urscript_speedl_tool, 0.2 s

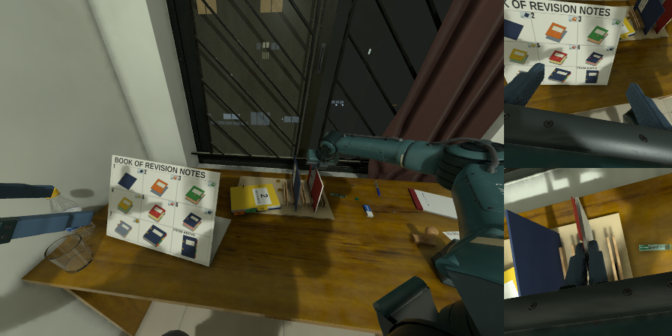R 281 410 629, 6 83 55, 99 0 -12, 5. L -304 193 190, 31 63 71, 90 5 -44, 110. Base. Camera 1307, 0 55 84, 100 0 0

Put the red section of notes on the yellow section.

speedl(in_tool([0.011, 0.000, -0.017, 0.00, 0.00, 0.00]), a=5) # right
rq_move(255) # right
speedl(in_tool([0.000, 0.000, 0.000, 0.00, 0.00, 0.00]), a=5) # left
rq_move(0) # left
set_base([0.000, 0.000, 0.00])
